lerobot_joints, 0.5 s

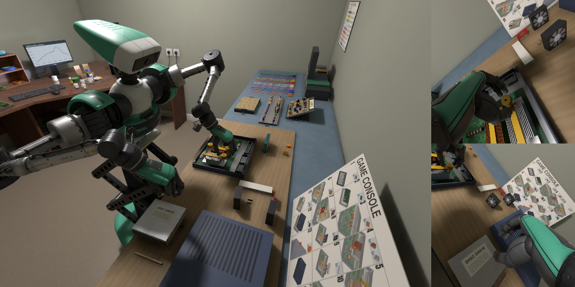R joints 110 105 -87 133 94 -64 5, 398 -324 163, 0 0 -100, 91 42 0, 32, tips 15 23 125, 23 71 126, 6 70 126, -10 40 66, -22 39 60. L joints 123 28 -116 121 62 -72 103, 468 25 80, 0 0 -100, -100 -7 0, 31, tips 15 -24 124, 24 -70 125, 6 -70 125, -10 -40 66, -21 -39 59. Torso joints 205. Base. Camera 698 -702 644, -29 78 -55, 94 34 -1
{"right_j1.pos": 110.1, "right_j2.pos": 105.0, "right_j3.pos": -87.2, "right_j4.pos": 133.4, "right_j5.pos": 93.7, "right_j6.pos": -63.9, "right_j7.pos": 4.9, "right_grip.pos": 33, "right_thumb_x.pos": 15.2, "right_thumb_y.pos": 23.3, "right_thumb_z.pos": 124.6, "right_index_x.pos": 23.3, "right_index_y.pos": 70.7, "right_index_z.pos": 125.9, "right_middle_x.pos": 5.8, "right_middle_y.pos": 70.1, "right_middle_z.pos": 125.5, "right_ring_x.pos": -9.9, "right_ring_y.pos": 40.1, "right_ring_z.pos": 66.4, "right_little_x.pos": -21.6, "right_little_y.pos": 38.8, "right_little_z.pos": 59.6, "left_j1.pos": 123.2, "left_j2.pos": 28.2, "left_j3.pos": -115.9, "left_j4.pos": 120.9, "left_j5.pos": 62.3, "left_j6.pos": -72.2, "left_j7.pos": 103.4, "left_grip.pos": 32, "left_thumb_x.pos": 14.8, "left_thumb_y.pos": -23.8, "left_thumb_z.pos": 124.3, "left_index_x.pos": 23.7, "left_index_y.pos": -69.5, "left_index_z.pos": 125.3, "left_middle_x.pos": 6.2, "left_middle_y.pos": -70.2, "left_middle_z.pos": 125.1, "left_ring_x.pos": -9.8, "left_ring_y.pos": -40.5, "left_ring_z.pos": 66.1, "left_little_x.pos": -21.2, "left_little_y.pos": -39.2, "left_little_z.pos": 59.2, "t1.pos": 204.8, "forward.pos": 0.0, "left.pos": 0.0, "turn_left.pos": 0.0}

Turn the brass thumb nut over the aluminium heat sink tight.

{"right_j1.pos": 109.8, "right_j2.pos": 104.9, "right_j3.pos": -87.6, "right_j4.pos": 133.4, "right_j5.pos": 93.4, "right_j6.pos": -63.5, "right_j7.pos": 4.8, "right_grip.pos": 33, "right_thumb_x.pos": 15.4, "right_thumb_y.pos": 23.4, "right_thumb_z.pos": 124.6, "right_index_x.pos": 23.3, "right_index_y.pos": 70.6, "right_index_z.pos": 125.9, "right_middle_x.pos": 5.8, "right_middle_y.pos": 70.2, "right_middle_z.pos": 125.5, "right_ring_x.pos": -9.9, "right_ring_y.pos": 40.0, "right_ring_z.pos": 65.9, "right_little_x.pos": -21.4, "right_little_y.pos": 38.7, "right_little_z.pos": 59.7, "left_j1.pos": 116.4, "left_j2.pos": 8.6, "left_j3.pos": -110.9, "left_j4.pos": 95.9, "left_j5.pos": 87.3, "left_j6.pos": -103.1, "left_j7.pos": 150.5, "left_grip.pos": 18, "left_thumb_x.pos": 14.8, "left_thumb_y.pos": -32.3, "left_thumb_z.pos": 124.3, "left_index_x.pos": 23.7, "left_index_y.pos": -61.1, "left_index_z.pos": 125.3, "left_middle_x.pos": 6.2, "left_middle_y.pos": -61.7, "left_middle_z.pos": 125.1, "left_ring_x.pos": -9.8, "left_ring_y.pos": -40.5, "left_ring_z.pos": 66.3, "left_little_x.pos": -21.3, "left_little_y.pos": -39.1, "left_little_z.pos": 58.8, "t1.pos": 206.7, "forward.pos": 0.0, "left.pos": 0.0, "turn_left.pos": 0.0}
